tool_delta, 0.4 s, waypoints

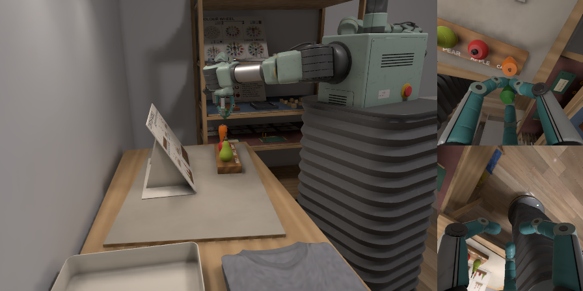R 563 167 1416, 0 100 0, 30 0 -95, 35, tips 0 -26 132, 22 13 132, -22 13 133. L 18 300 1424, 0 100 0, -79 0 61, 5, tips 0 6 146, 10 -6 146, -12 -7 146. Base. Camera 1306, -1 30 95, 100 3 0

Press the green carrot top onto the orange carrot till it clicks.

R500500500500500500499t500501500i501499500m500500500 L510510522503499500507t499485491i473511481m528512480 B500500500
